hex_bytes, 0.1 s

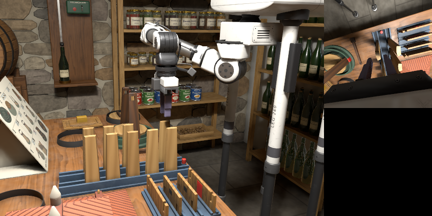R 16 290 932, 0 100 0, 30 0 -95, 32. Base. Camera 502, 0 29 96, 100 -2 0

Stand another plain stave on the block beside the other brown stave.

8057F6874800800800B4A800800800
